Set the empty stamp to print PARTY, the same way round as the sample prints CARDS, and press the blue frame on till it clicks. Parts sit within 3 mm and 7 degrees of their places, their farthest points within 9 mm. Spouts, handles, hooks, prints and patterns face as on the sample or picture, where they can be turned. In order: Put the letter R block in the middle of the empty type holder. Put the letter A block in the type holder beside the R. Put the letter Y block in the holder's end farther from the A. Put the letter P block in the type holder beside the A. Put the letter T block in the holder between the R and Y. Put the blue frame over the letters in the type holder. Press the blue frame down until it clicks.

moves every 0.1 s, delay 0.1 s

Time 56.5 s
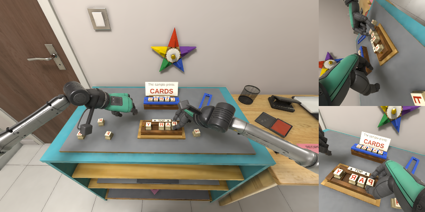C543 R517604334455589503504499600008t515529624i516559625m506545562r490543556l478542551e609572259 L466598342494590544401500485027t515483625i515424626m506457574r490460566l479461559e389570261 E501536

R500504500
R500502500
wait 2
Rt501508498i501493498
Rt499500500i500499500
Rt500499500i500501500
Rt500498500i500502500
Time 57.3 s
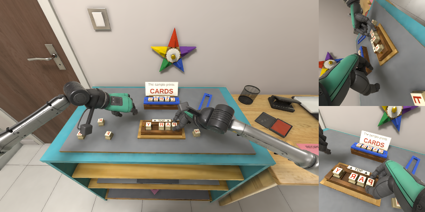C543 R517605334455589503504499600012t515527624i516561625m506545562r490543556l478542551e609572259 L466598342494590544401500485027t515483625i515424626m506457574r490460566l479461559e389570261 E501536

Rt500498500i500502500
Rt500497500i500503500
Rt500491500i500510500m500499504r500498504l501498502
Rt499484500i499515500l500499502
Rt499481499i499515500m500499508r500498507l500499504
Rt499485499i499514500m500499507l500499503
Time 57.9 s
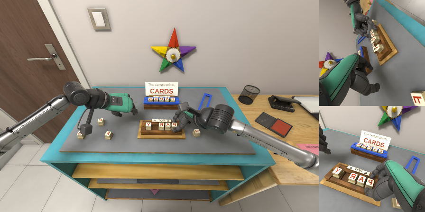C543 R517605334455589503504499600028t515515625i515572625m506544566r490541559l478541553e609572259 L466598342494590544401500485027t515483625i515424626m506457574r490460566l479461559e388570261 E501536

Rt500499500i500507500m500500506l501497504
Rt500505501i500502500m500500504r500500502l501498503
Rt500507501i500499500r500500502l501500504 L502499499
Rt500504500r500500502 L507498498
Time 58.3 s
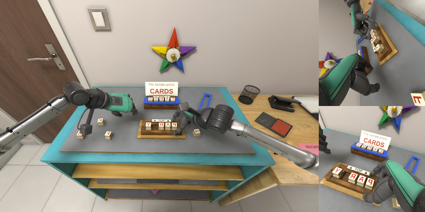C543 R517605334455589503504499600037t515510625i515582625m506544574r490540564l479538557e609572259 L466598342494590544401500485027t515483625i515424626m506457574r490460566l479461559e389570261 E501536

R500498500 L517496497
R501496500 L528494495
R505492500 L538493492
R511489501 L546493490
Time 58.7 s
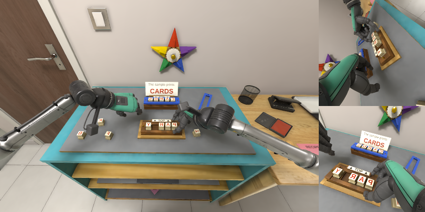C543 R517604334455589503504499600034t515513624i515581625m506544574r490540566l479539560e609571259 L474596341494590544401500485027t515483625i515424626m506457574r490460566l479461559e394574266 E501536

R521487503 L551494489
R532487505 L553496489
R541489505 L553499489
R546491506 L553501489499500500500
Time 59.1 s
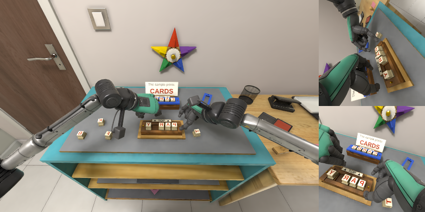C543 R528599335454589503504499600034t515513624i515581625m506544574r490540566l479539560e616564254 L496594336494590544401500485027t515483625i515424626m506457574r490460566l479461559e409579276 E501536

R549494507 L553503489
R550496507 L553506489500501500500
R550497507 L552509489
R549500507 L551511489
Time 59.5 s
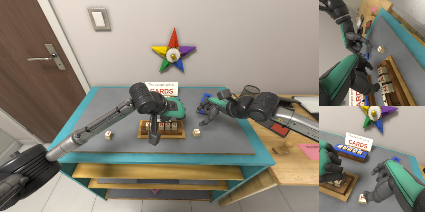C543 R548597338454589503504499600034t515513624i515581625m506544574r490540566l479539560e624553244 L518596331494590543401500486027t515483625i515424626m506457574r490460566l479461559e426582282 E501536

R545502507 L547512490
R539504505 L541512491
R530504504 L531510493
R519503503 L520507495
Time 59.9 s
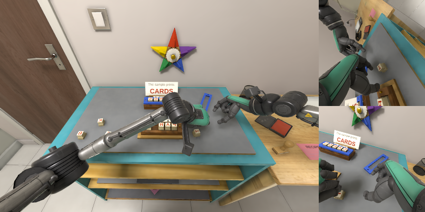C543 R566598340454589503504499600034t515513624i515581625m506544574r490540566l479539560e626547238 L537601327493590543401499486027t515483625i515424626m506457574r490460566l479461559e441584284 E501536

R509502501 L510504498
R503501500
hold
hold
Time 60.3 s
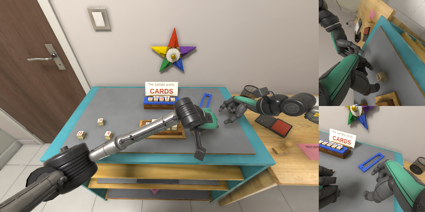C543 R570598341454589503504499600034t515513624i515581625m506544574r490540566l479539560e626546238 L541603327494590543401500486027t515483625i515424626m506457574r490460566l479461559e443584284 E501536

hold
L500503500t500494500i500505500
L499506500500499500500
L499511500t500494500i500505500
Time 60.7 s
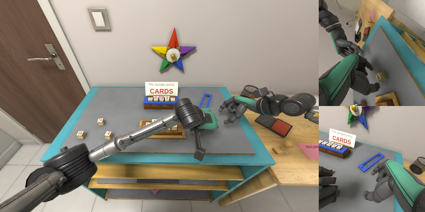C543 R570598341454589503504499600034t515513624i515581625m506544574r490540566l479539560e626546238 L541604327494590543401500486022t515479625i516427626m506457574r490460566l479461559e443585283 E501536

L499514501t500494500i500506500
L499513501t500494500
L499509500t500494500i500506500
Lt500494500i500506500
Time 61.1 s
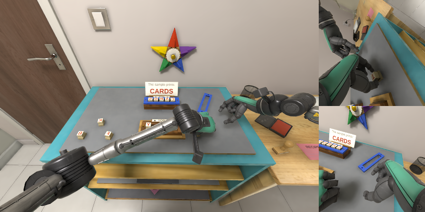C543 R570598341454589503504499600034t515513624i515581625m506544574r490540566l479539560e626546238 L541609327494590543401500485013t515473625i516433626m506457574r490460566l479461559e442586282 E501536

Lt500495500i500506500
Lt500494500i500506500
Lt500495499i500505499
Lt500490497i501510497m500500498r500500498l500500499
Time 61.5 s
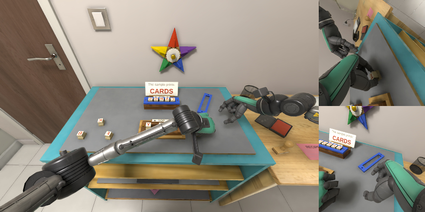C543 R570598341454589503504499600034t515513624i515581625m506544574r490540566l479539560e626546238 L541609327494590543401500485007t515469626i515437627m506457574r490460566l479461559e442586282 E501536

Lt501485495i502515495m500500497r500500497l500500497
Lt501484494i502515494m500500497
Lm500500497r500500497l501500498
L500497500m500500497r500500497l501499498
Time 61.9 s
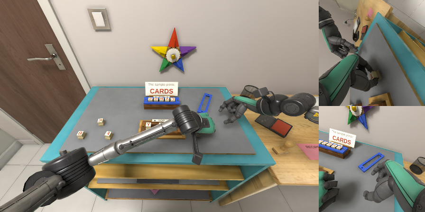C543 R570598341454589503504499600034t515513624i515581625m506544574r490540566l479539560e626546238 L541609327494590543401500485006t515468624i515438625m506456571r490460563l479461556e442586281 E501536

L499493500501501500500t502485495m500500497l501499498
L496489500501505500500m500500497r500500497l500500498
L491487501500508500500m500500497l500500498
L487486501500512500500i502514496m500500497r500499497l500500498
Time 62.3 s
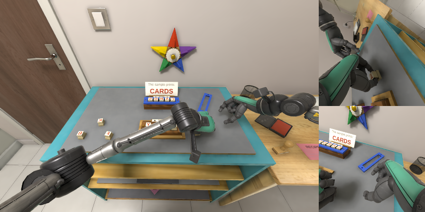C543 R570598341454589503504499600034t515513624i515581625m506544574r490540566l479539560e626546238 L539606327496590544400500492006t515468624i515438625m506456567r491460559l479460554e439585283 E501536

L484487502500516500500
L483488502500519500500m500500497l500499498
L482488502499519500500r499499499
L481489502499519500500
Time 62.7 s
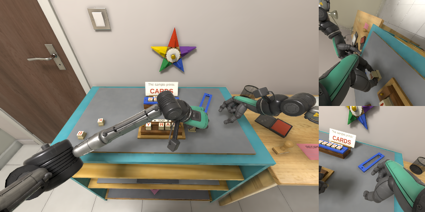C543 R570598341454589503504499600034t515513624i515581625m506544574r490540566l479539560e626546238 L532600328507589544401500517006t515468624i515437626m506456564r490459557l479459551e431581285 E501536

L481489502500519500500t501486496m500499499r499499499
L482490502500519500500
L482490503499519500500
L481492503499519500500r500498499l500499500
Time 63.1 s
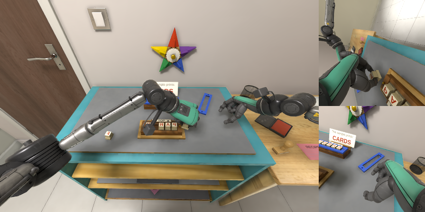C543 R570598341454589503504499600034t515513624i515581625m506544574r490540566l479539560e626546238 L525596328519590540410500543007t515468624i515437626m506455563r490458556l478459551e425577286 E501536

L481494502500520500500
L482497502500520500500
L482498503500519500500
L482499503500519500500
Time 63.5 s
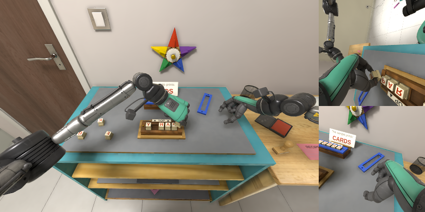C543 R570598341454589503504499600034t515513624i515581625m506544574r490540566l479539560e626546238 L517595329530589533426500567007t515468624i515437626m506455563r490457556l478458551e422574287 E501536

L482499503500519500500
L482500502499519500500
L482500502499519500500
L483500503500519501500
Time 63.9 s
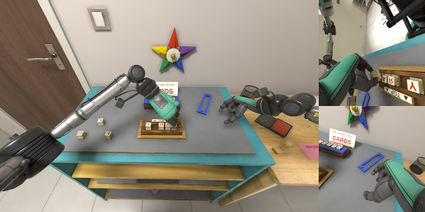C543 R570598341454589503504499600034t515513624i515581625m506544574r490540566l479539560e626546238 L510595330538589523447500585007t515468624i515437626m506455563r490457556l478458551e422572289 E501536

L483500503500519501500
L483500503500519500500
L482500503500519500500
L482500503500519500500e505488508
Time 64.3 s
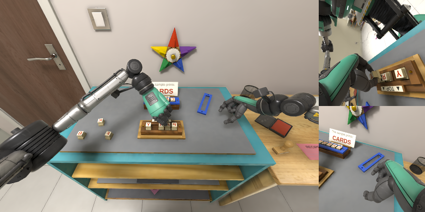C543 R570598341454589503504499600034t515513624i515581625m506544574r490540566l479539560e626546238 L503595331543589512473500596007t515468624i515437626m506455563r490457556l478458551e425568291 E501536

L483501502500519501500e503484509
L485501502500517501500e501483508
L488502502500514500500e501484507
L492502502500509500500e500488505
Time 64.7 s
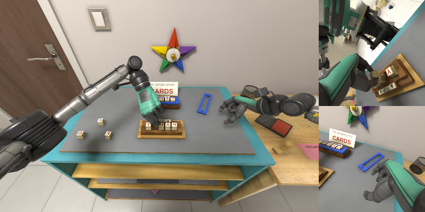C543 R570598341454589503504499600034t515513624i515581625m506544574r490540566l479539560e626546238 L496595332545589501498500600007t515468624i515437626m506455563r490457556l478458551e425562295 E501536

L495502501500505501500e500492503
L498502500e500496501
L499500500500501500500
L500500500
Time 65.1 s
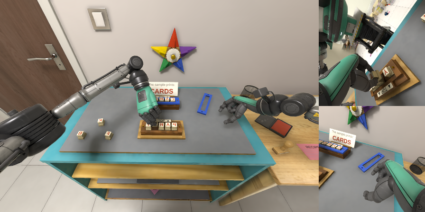C543 R570598341454589503504499600034t515513624i515581625m506544574r490540566l479539560e626546238 L495596332544590499503500600007t515468624i515437626m506455563r490457556l478458551e425560296 E501536

hold
hold
L500501501
L499502502499500499500e500496502
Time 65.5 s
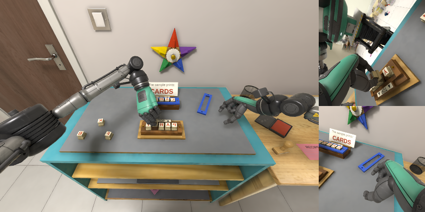C543 R570599341454589503504499600034t515513624i515581625m506544574r490540566l479539560e626546238 L495596332544590499503500600007t515468624i515437626m506455563r490457556l478458551e426560296 E501536

L499505502498501499500e500495502
L498507503e501496502
L499510502i503515495
L499511501
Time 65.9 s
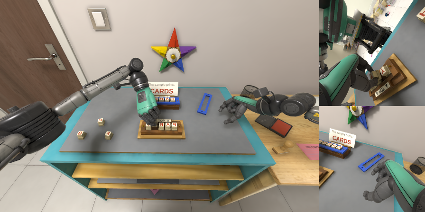C543 R570598341454589503504499600034t515513624i515581625m506544574r490540566l479539560e626546238 L495599333545589497504502600007t515468624i515437626m506455563r490457556l478458551e426558296 E501536

L500510499
L500508499
L500507500
L500506500
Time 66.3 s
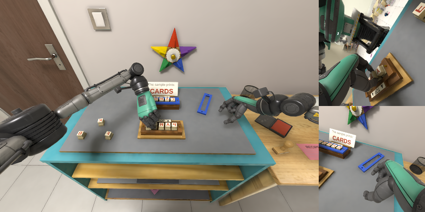C543 R570598341454589503504499600034t515513624i515581625m506544574r490540566l479539560e626546238 L495603333545589497504502600007t515468624i516438626m506455563r490457556l478458551e427560296 E501536

L500504500
L499503500
hold
hold
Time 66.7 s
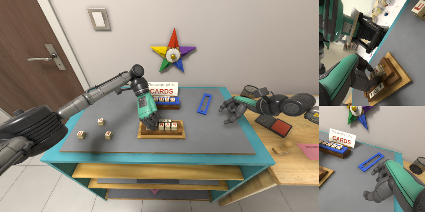C543 R570598341454589503504499600034t515513624i515581625m506544574r490540566l479539560e626546238 L495604333545589497504502600007t515468624i516438626m506455563r490457556l478458551e427560296 E501536

hold
L500500500
R500499500 Lt501489497i501511497
R500496500 Lt500496499i500504499
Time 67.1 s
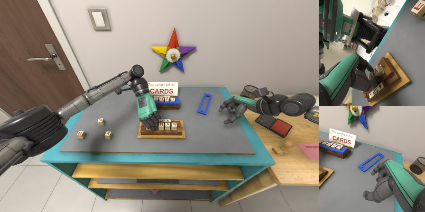C543 R570598341454589503504499600034t515513624i515581625m506544574r490540566l479539560e626546238 L495605333545589497503502600007t515468624i516437626m506455563r490457556l478458551e427560296 E501536

R500492500 Lt500501500i500499500
R500486500 Lt500501500i500499500
R500481500 Lt500502500i500499500
R500478500 Lt500502500i500498500
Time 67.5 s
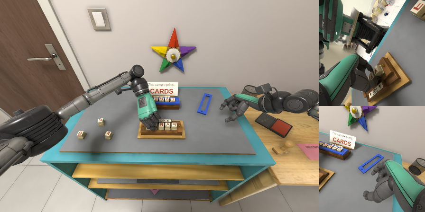C543 R570593341454589503504499600034t515513624i515581625m506544574r490540566l479539560e627545238 L495605333545589497504502600010t515470625i516435626m506455563r490457556l478458551e427560296 E501536

R499478499 Lt500506500i500495500m500500502r500501501l500501501
R500483500 Lt500507500i500493500m500500504r500501502l500500503
R500489500 Li499495500m500500506r500501505l500501504
R500495500 L500496500t500505500m500500506r500503505l501502506
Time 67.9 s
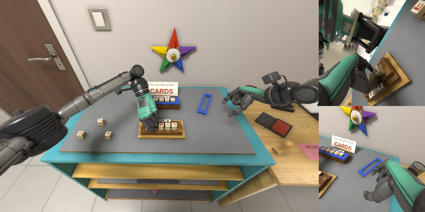C543 R570586341454589503504499600034t515513624i515581625m506544574r490540566l479539560e627543238 L495604333545589497504502600017t515474624i516429626m506455567r490458558l478458554e427560296 E501536

L498493500t501505500m500500505r500502506
L493487500500500501500m500500502r500501505l500501502
L485483499500500503500t500501500m500500502l500500502
L474482498501500505500t500499500m500500502r500500502e480484499
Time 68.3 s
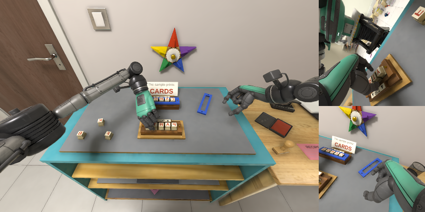C543 R570586341454589503504499600034t515513624i515581625m506544574r490540566l479539560e627543237 L492600333543590497503502600022t515479624i515428626m506456571r490460565l478460558e424559295 E501536

L463483498502500508500e472477497
L455486497502500509500l501501501e469474495
L451489497502500510500m500501501e469474492
L454492497502500510500e473477491
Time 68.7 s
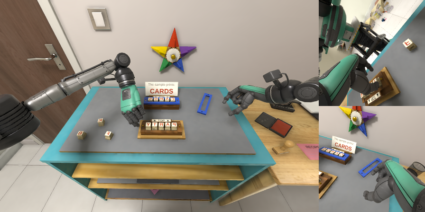C543 R570586341454589503504499600034t515513624i515581625m506544574r490540566l479539560e627543237 L473594332532595500503499600021t515478624i515428626m506456573r490460566l479461560e411548293 E501536

L461494497501500508500m500501501e479485491
L472496498501500506500m500500501
L483498499500500504500
L493500499500500502500
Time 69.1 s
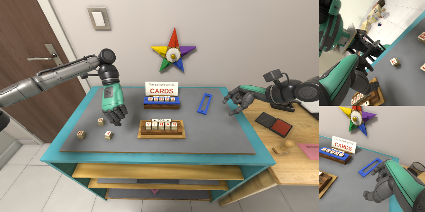C543 R570585341454589503504499600034t515513624i515581625m506544574r490540566l479539560e627543237 L460592331523597502503497600020t515478624i515428626m506457574r490460566l479461560e405544290 E501536

L498500500
hold
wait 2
R498499500500500501500
R495498500500501504500
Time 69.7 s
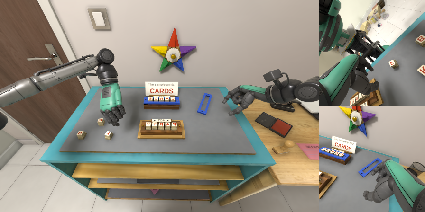C543 R570585341454589503504499600034t515513624i515581625m506544574r490540566l479539560e627543237 L460592331523597502503498600020t515478624i515428626m506457574r490460566l479461560e405544290 E501536

R490495501499502508500
R485491501498503512500
R480488502497503517500
R475484502497504522500
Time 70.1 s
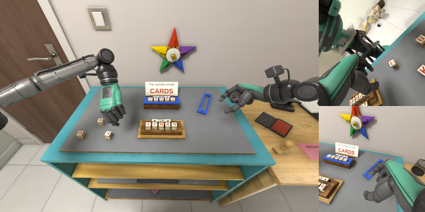C543 R563582341440580503508502600034t515513624i515581625m506544574r490540566l479539560e627544238 L460592331523597502503498600020t515478624i515428626m506457574r490460566l479461560e405544290 E501536

R473480503495506526500
R472475505493508529500e499503504
R473470507492509533500e498502506
R475465508490509537500e498504506
